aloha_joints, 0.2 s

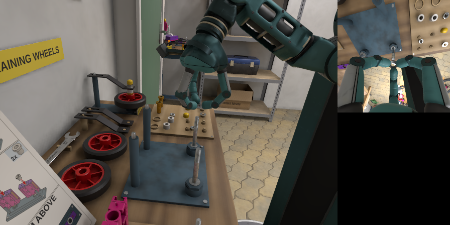R joints 43 -7 128 32 -95 135, 323 -146 125, 0 0 -100, -97 -23 0, 16, tips 0 -17 137, 13 8 136, -14 8 137. Torso joints 815. Base. Camera 615 217 329, -46 -78 -43, -87 49 4
[0.747, -0.114, 2.237, 0.561, -1.663, 2.352, 0.11, 0.000, -0.017, 0.137, 0.013, 0.008, 0.136, -0.014, 0.008, 0.137, 0.815, 0.000, 0.000, 0.000]

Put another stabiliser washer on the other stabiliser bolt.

[0.745, -0.124, 2.225, 0.559, -1.645, 2.341, 0.01, 0.000, -0.013, 0.134, 0.011, 0.006, 0.134, -0.010, 0.004, 0.134, 0.815, 0.000, 0.000, 0.000]
